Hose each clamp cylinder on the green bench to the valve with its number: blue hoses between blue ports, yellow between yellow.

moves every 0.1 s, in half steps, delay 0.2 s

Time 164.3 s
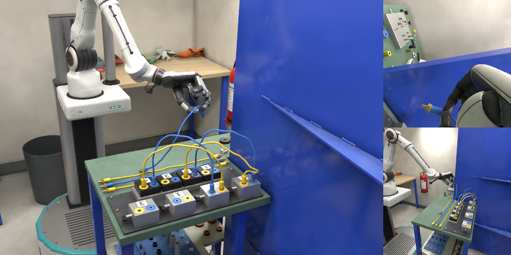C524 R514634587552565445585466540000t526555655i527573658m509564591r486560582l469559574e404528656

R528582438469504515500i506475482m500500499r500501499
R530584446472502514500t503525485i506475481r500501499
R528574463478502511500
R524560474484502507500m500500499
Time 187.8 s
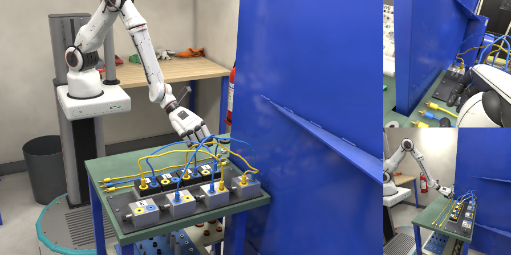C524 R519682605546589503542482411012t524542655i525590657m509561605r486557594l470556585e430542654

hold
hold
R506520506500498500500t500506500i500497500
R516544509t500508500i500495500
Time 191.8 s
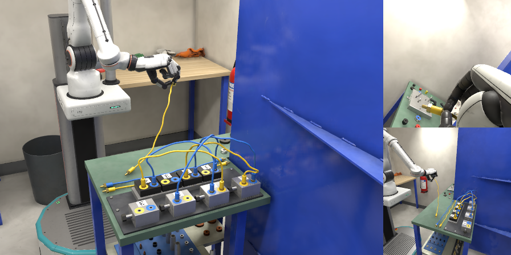C524 R485623640558580511577441524000t526556655i526575658m510564589r485561580l469559572e380520680

R533486413469510490500
R540518408470512492500
R542534409469512494500
R540546412469512498500
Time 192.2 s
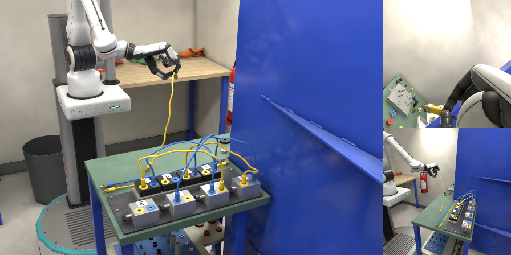C524 R487613628565576494572441536000t526556655i526575658m510564589r485561580l469559572e379520683

R538552416468512500500
R536556419467514502500
R535556418466514504500
R532558419465514505500
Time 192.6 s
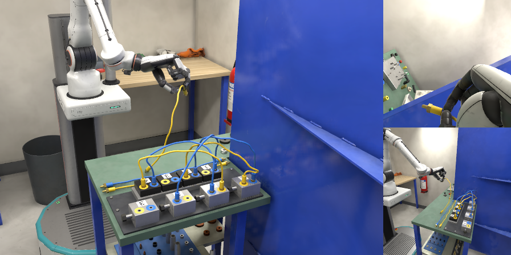C524 R498622605565570470575449543000t526556655i526575658m510564589r485561580l469559572e389522668

R530562418464514507500
R529562420467514509500
R527566419466514511500
R525568422467512514500
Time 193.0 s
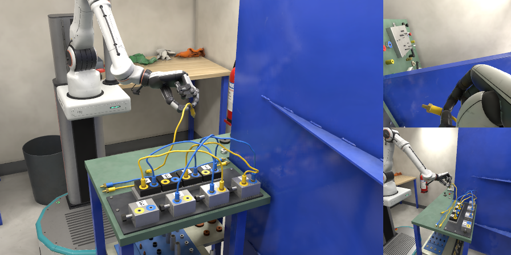C524 R505635586558562448581464547000t526556655i526575658m510564589r485561580l469559572e399527656

R525572427469512515500
R528574433472510517500
R530578443475508516500
R527568460482506511500
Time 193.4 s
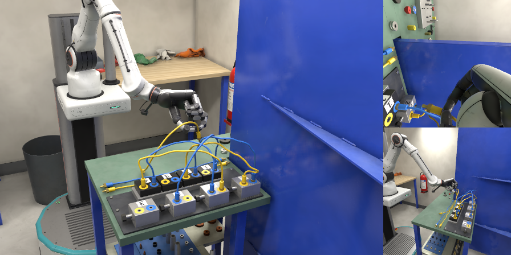C524 R511649568547554430587483546000t526556655i526575658m510564589r485561580l469559572e411536644

R523558476489504508500
R520540488493504505500
R515532494
R507514499
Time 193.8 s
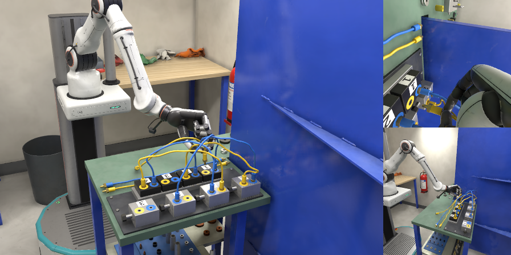C524 R517664558539548422590498544000t526556655i526575658m510564589r485561580l469559572e421546636

R500504500t502523486i505476483
hold
Rt502520489i505479486m500501499r500501499l500501499
R497498501499500502500t501516492i504483489m500501498r500502497l500501498
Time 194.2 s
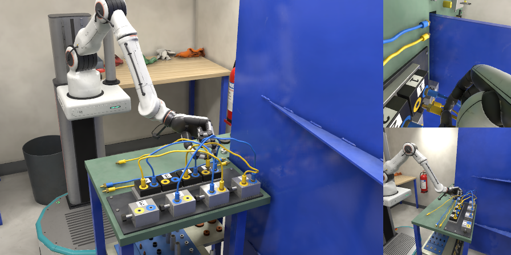C524 R519669557538547420590500543000t526556655i526575658m510564589r485561580l469559572e424550635

Rt500512494i503487492
Rr500501499l501500500
Ri502486491m500500501r500500501
hold
